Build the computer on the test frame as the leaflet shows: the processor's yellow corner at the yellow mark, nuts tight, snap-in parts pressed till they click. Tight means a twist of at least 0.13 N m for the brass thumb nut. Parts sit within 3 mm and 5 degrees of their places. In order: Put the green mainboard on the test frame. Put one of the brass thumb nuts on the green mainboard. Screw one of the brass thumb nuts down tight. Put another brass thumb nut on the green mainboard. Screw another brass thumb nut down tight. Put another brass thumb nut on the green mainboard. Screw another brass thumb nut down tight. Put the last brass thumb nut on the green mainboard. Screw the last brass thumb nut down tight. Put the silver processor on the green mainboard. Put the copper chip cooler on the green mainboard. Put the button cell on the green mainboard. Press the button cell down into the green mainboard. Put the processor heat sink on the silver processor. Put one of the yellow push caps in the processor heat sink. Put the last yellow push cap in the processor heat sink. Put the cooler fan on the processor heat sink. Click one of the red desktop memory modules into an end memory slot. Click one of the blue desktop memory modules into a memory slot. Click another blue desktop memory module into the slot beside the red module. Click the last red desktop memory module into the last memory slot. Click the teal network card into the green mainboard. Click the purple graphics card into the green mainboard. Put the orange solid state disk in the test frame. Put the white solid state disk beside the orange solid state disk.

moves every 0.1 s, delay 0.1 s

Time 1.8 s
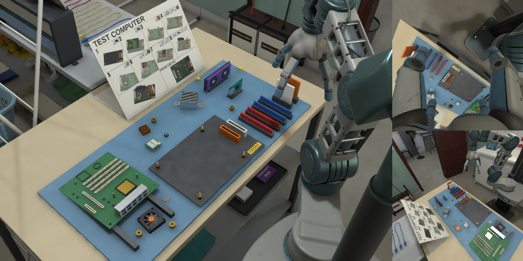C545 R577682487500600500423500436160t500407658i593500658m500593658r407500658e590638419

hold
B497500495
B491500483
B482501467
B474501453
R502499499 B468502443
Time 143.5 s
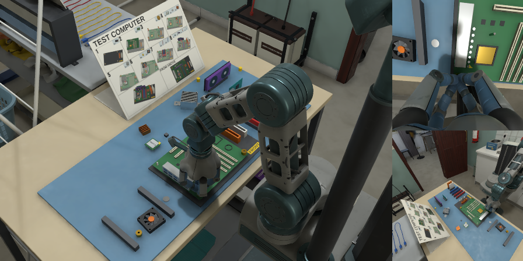C545 R507747442500600500597500525000t500492654i510500657m500506654r489500656e542628408

R500501500500439500500
R500500500500439500500t500519488i465500473m500469476r534500474e503503499
R500500501500440500500t500513492i472500480m500476483r526500481
R502500500500440500500t500508495i480500487m500484490r518500488
R500501501500439500500t500502499i489500494m500493496r509500494
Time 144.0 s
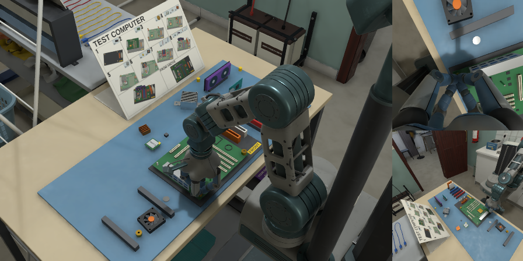C545 R507747442500600500520500598000t500491654i511500657m500506654r489500657e543629408

R500501500500439500500t500497501i497500498m500501500r501500498
R500500500500440500500i497500498r502500499
R500500500500440500500i497500498
R500500500500439500500t500503499i491500495m500494497r508500496e502503500
R500501500500439500500t500514492i475500483m500479486r524500484
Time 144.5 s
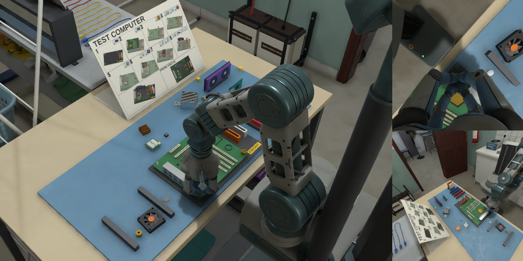C545 R507747442500600500420500560000t500488655i513500658m500508655r486500657e543629408

R500500500500440500500t500523484i462500468m500467471r537500469
R499500501500440500500t500519487i467500473m500471475r532500474
R500500500500440500500t500512492i475500482m500479484r524500483
R501501500501439500500t500506496i484500489m500487491r515500490e503503499
R500501500501439500500t500501500i493500496m500495497r506500496
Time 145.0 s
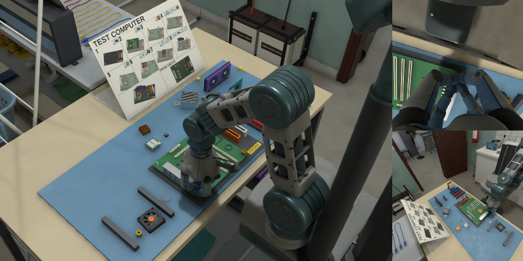C545 R507747442500600500411500455000t500492654i511500656m500506653r489500655e543630408

R500500500500440500500t500496502i501500500m500503501r499500500
R500500500500440500500r499500500
R500500500500439500500
R500500499500439500500t500503499i493500496m500496498r507500497
R500500500500440500500t500514492i477500484m500480486r523500485
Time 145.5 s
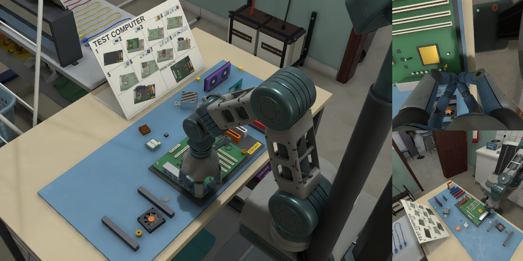C545 R507747442500600500503500400002t500488655i514500657m500509654r486500656e544631408

R500503500500451500500t500523484i465500470m500467472r535500471
R501508500500474500500t500519487i470500475m500472476r530500476
R500510501500504500500t500512492i478500484m500480485r521500484
R500506501501534500500t500506497i486500492m500488492r513500492
R500505500501554500500t500499501i494500498m500496498r505500498
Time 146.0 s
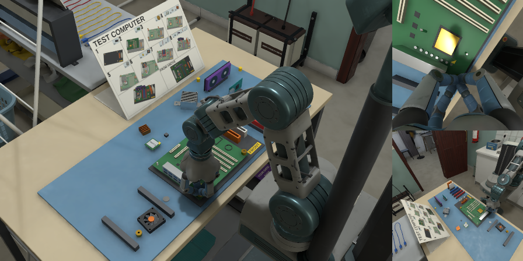C545 R507749442500600500545500411000t500493652i511500654m500507652r489500654e543631409

R500505500500561500500t500507497i482500490m500484491r517500490
R500505501499562500500t500517489i467500475m500470477r532500476
R501506501499562500500t500521486i461500469m500465472r537500470
R501506500500562500500r537500470
R501505500500562499500m500465472
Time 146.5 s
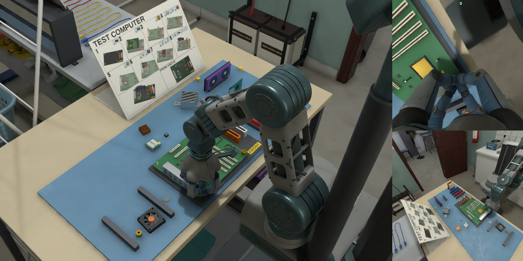C545 R507749442499600500442500419000t500493653i511500655m500506653r489500654e542630409

R501506500499562499500t500521486i461500469r537500470
R501506500499562500500m500465472r538500470e497502504
R501506500499562500500e499503503
R501506500500562500500i460500468m500464471
R500506500500562499500
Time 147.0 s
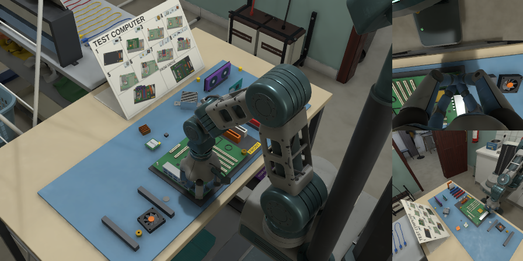C545 R507749442499600500402499518000t500493653i511500656m500506653r489500655e542630409

R500506500499562499500r539500468
R500507500499562500500t500522485
R500507500500562500500
R500507499500562500500m500464470e499503502
R500507500500562500500e499504502
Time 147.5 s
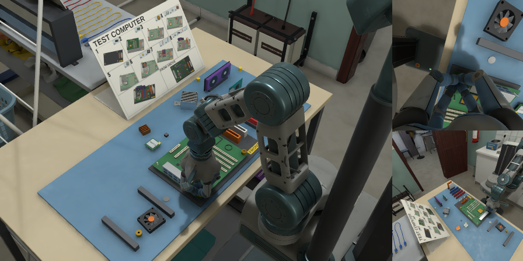C545 R507749442500600500473500596000t500492654i510500656m500506654r489500656e541629410

R500507500500561500500e497503503
R500507500499562499500e496502504
R500507500499562500500
R500507500500562500500
R500507500500562500500
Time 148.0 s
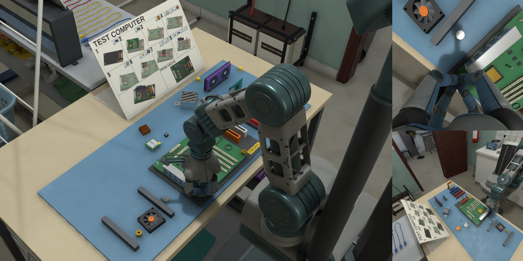C545 R507749442500600500575500566000t500492654i510500656m500506654r489500656e541630410

R500507500500562500500
R500507500500562500500
R500507500499562499500
R500507500499550500500
R500507500500527500500
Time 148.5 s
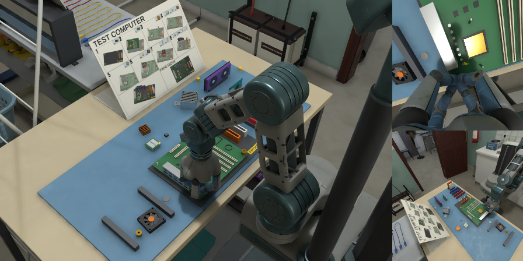C545 R507749442500600500593500463000t500493654i510500656m500506654r489500656e541629410

hold
hold
hold
R500500500
R500494500500497500500
R500494500500476500500i459500467m500463470
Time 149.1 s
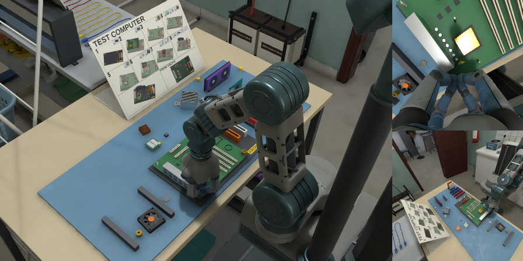C545 R507749442500600500587500450000t500492654i511500656m500506654r489500656e541629410

R500497500500453500500i459500466m500463469
R500500501500442500500e502502500
R500500501500440500500
R501500499500439500500
R499501501500439500500
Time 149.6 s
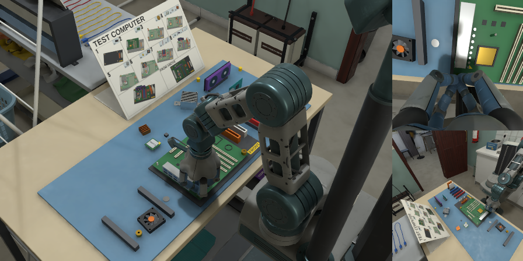C545 R507747442500600500596500527000t500492654i510500657m500506655r489500656e542629409

R499501501500439500500t500518488i465500473m500469476r533500475
R501500500500440500500t500512492i473500481m500476483r526500482
R500500500500440500500t500507496i481500488m500484490r518500489e503503499
R500500500500439500500t500501499i490500494m500493496r509500495
R501500500500439500500t500497501i497500498m500501500r501500499
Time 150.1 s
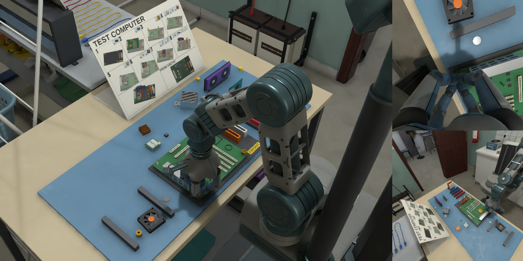C545 R507747442500600500518500598000t500492654i511500657m500507655r489500656e542629408

R500500500500440500500t500497501i497500498
R500501500500440500500
R500501500500439500500
R500500500500439500500t500510495i481500488m500484490r519500489
R500500500500440500500t500520487i467500474m500470476r533500475e503503499
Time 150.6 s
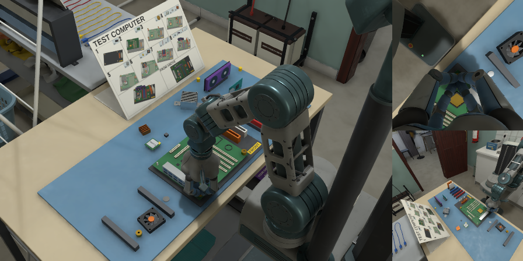C545 R507748442500600500419500558001t500488655i513500658m500509655r486500657e543629408

R500500500500440500500t500522485i463500470m500467472r536500471
R500500500500439500500t500515490i472500479m500475480r527500479
R500501500501439500500t500508495i480500487m500483488r519500487
R500501500501440500500t500503498i489500493m500491494r510500493
R500500500500440500500t500497502i498500499m500500499r501500499
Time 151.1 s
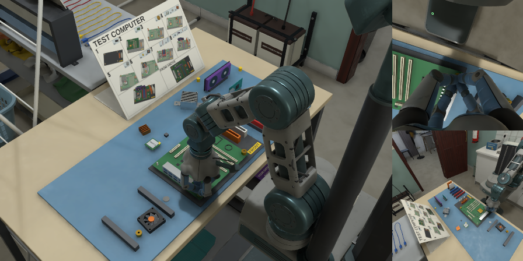C545 R507748442500600500412500452000t500492654i511500656m500507654r489500655e544630408

R500500501500439500500t500496502i500500499m500502501r499500500
R500500500500439500500i499500499
R500500500501440500500
R500500500501440500500t500510495i483500490m500485491r516500490
R500502500500444500500t500520487i469500476m500471477r531500477
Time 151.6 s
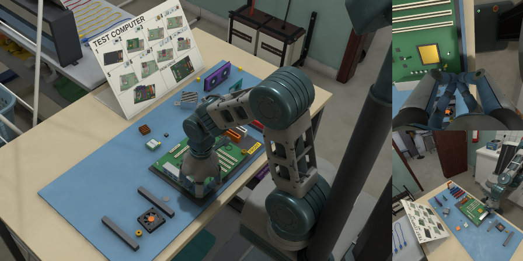C545 R507748442500600500505500400003t500488656i514500657m500509655r486500656e544630408

R500509500500464500500t500522484i466500471m500468472r533500472
R500515500500491500500t500515490i474500480m500476481r525500481
R501512500500523500500t500508495i483500488m500485489r516500489
R501512500500548500500t500516490i470500477m500473479r528500478
R501512499499559499500t500520486i464500470m500467472r535500471
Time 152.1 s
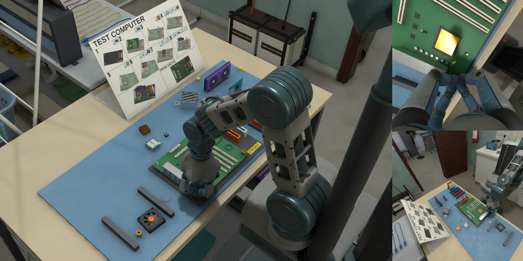C545 R507749442499600500543501410000t500492652i511500654m500507652r489500654e542631409

R500512499499562499500t500520487i464500472m500467474r535500473
R500512499499562499500t500517490i468500477m500471479r531500478e494504506
R500512499499562500500t500513493i472500482m500475484r527500483
R500512499499562500500t500510496i476500487m500479489r522500488
R500512499499562499500t500508497i479500489m500482491r520500490
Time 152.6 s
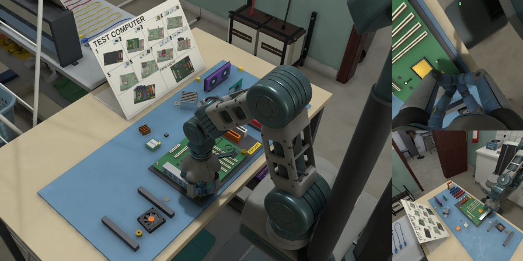C545 R507749442499600501440500420000t500492652i511500654m500507652r489500654e542630409

R500513499499562499500t500509496i478500488m500481490r521500488
R500513500499562500500t500510495i476500486m500480489r523500486
R500513500499562500500t500511495i474500485m500479488r525500485
R500513500500562499500t500512494i473500484m500478487r526500484e492505507
R500514500500562499500t500513493i472500482m500476485r527500483e492504507
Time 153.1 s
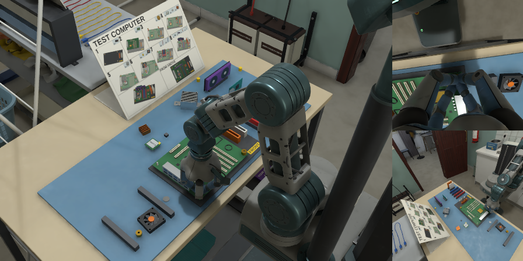C545 R507749442499600500402499520000t500492654i511500656m500506654r489500656e541629410

R500514500500562500500i471500481m500475484r528500482e493504507
R500514500499562500500t500514492i470500480m500474483r529500481
R500514500499562500500t500515491i469500479m500473482r530500479
R500514500499562500500i468500478m500473481r531500478e495506507
R500514500500562499500t500516490i467500477m500472480r532500477
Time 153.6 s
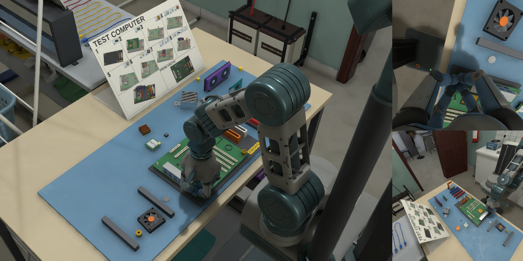C545 R507749442500600500475500597000t500492654i511500656m500506654r489500656e541629410

R500514500500562499500t500517489i466500476m500471479r533500476
R500514499499562499500t500517490i467500477m500471480r532500478
R501514499499562500500t500517489i466500475m500471479r533500476
R501514498500563500500t500518489i465500474m500470478
R500515498500563500500t500519488i464500473m500469477r534500475
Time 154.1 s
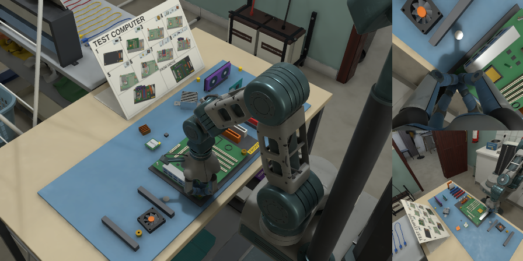C545 R507749443500600500576500565000t500492654i511500657m500506654r489500656e541629410

R499515498500562500500t500519487i463500471m500468475r535500473e494506506
R498515498499562500500t500520487m500467475r536500473e495506506
R498515498500558500500t500520486i462500469m500466473r537500471
R497515499500538500500t500521485i461500468m500466472r538500470
Ri460500467m500465471r538500469
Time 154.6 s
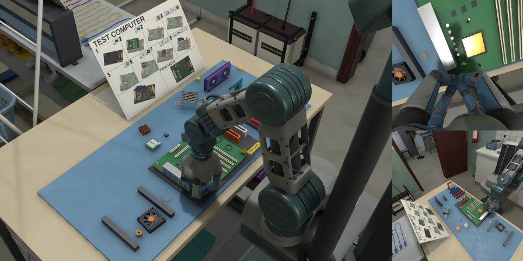C545 R508749442500600500592500462000t500492654i511500657m500506654r489500656e541630410

R497514500500504500500t500522484i460500466m500464470r539500468
Ri459500466
hold
R497513499
R497505499
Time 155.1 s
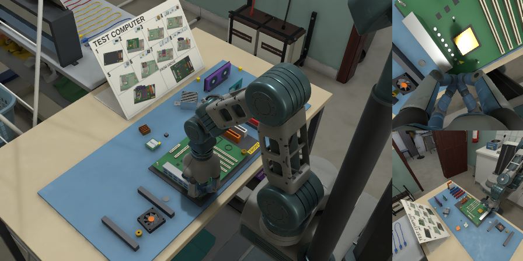C545 R508749442500600500587500451000t500492654i510500657m500506654r489500656e541629410

R497497500500497500500
R498495499500477500500
R501497500500455500500m500463469r539500467
R501500500500444500500
R500501500500442500500
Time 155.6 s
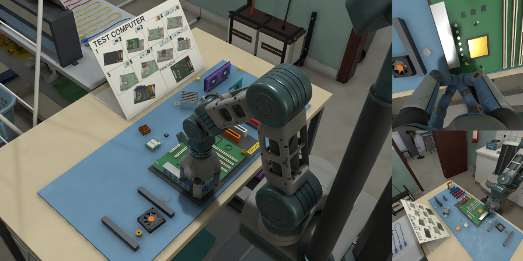C545 R507748442500600500600500493000t500492654i510500657m500506655r489500656e542629409

R500501500500442500500
R500501500500442500500e502504500
R500501501500441500500t500520486i462500469m500466472r537500471
R501502500500445501500t500515490i469500477m500473479r530500478
R500510500500466500500t500510494i477500485m500480487r522500486
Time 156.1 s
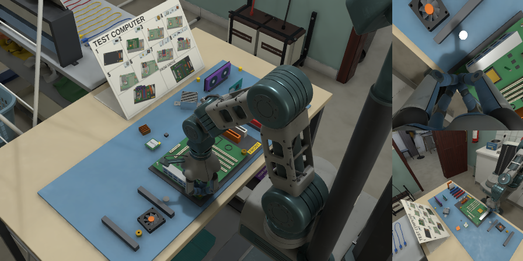C545 R507748442500600500554500584000t500492654i511500657m500506655r489500656e542630409

R500516500500491500500t500504498i486500491m500489493r513500492
R500515500500522500500t500498501i495500497m500498499r504500498
R500515500499547499500t500507496i481500488m500484491r518500489
R500514499499558499500t500512493i473500482m500478486r526500483
R500514499499560500500t500511494i474500483m500480487r525500484
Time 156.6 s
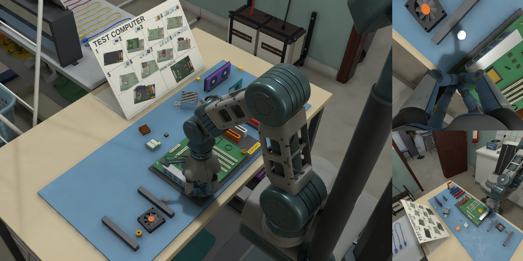C545 R507749443500600500572500570000t500492653i512500657m500506653r488500656e541630410

R500514498499561500500t500509496i478500487m500483491r521500488
R499514499500561499500i477500486m500482490r522500487e493505506
R499514499500561499500t500510496i476500486
R499515499500557500500t500508496i478500487m500483491r520500488
R499515499500536500500t500507497i480500489m500485493r519500490
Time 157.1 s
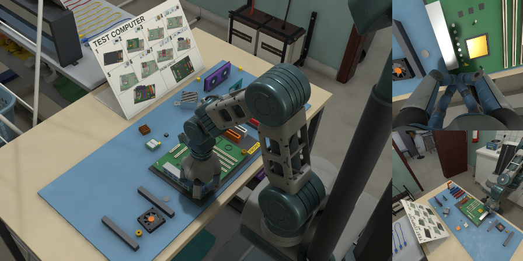C545 R507749442499600500595501469000t500492654i512500657m500506653r488500656e541630410

R499515499500515499500t500508497i478500488m500484492r520500489
Rt500506498i481500490m500487494r517500491
Ri482500490m500488494r516500492
R499514499i481500489m500486493r518500491
R499505499t500507497i480500488r519500490
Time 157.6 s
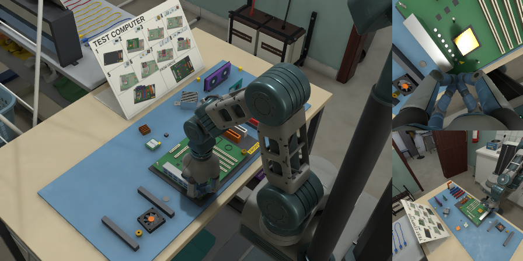C545 R507749442500600500586501449000t500492654i512500658m500506654r488500657e541629410

R499497499499497499500i479500488m500484492r520500489
R500496499500476500500t500509495i477500486m500483490r521500487
R500497500500453500500t500510494i476500485m500481488r522500486
R500499500500442500500t500511493i475500484m500480487r524500485
R499500501500440500500i474500483r525500484e502502500
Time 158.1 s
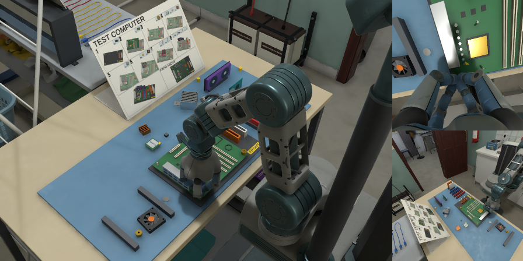C545 R507748442500600500600500493000t500491655i512500658m500506655r488500657e542629409

R500500500500439500500t500512493i473500483m500478486
R501500500500439500500t500513493i472500482m500477485r526500483
R500501501500440500500t500513492i471500481m500476484r527500482
R500501500500440500500t500508495i478500487m500483490r520500488
R501501500500439500500t500502499i488500493m500493496r511500494
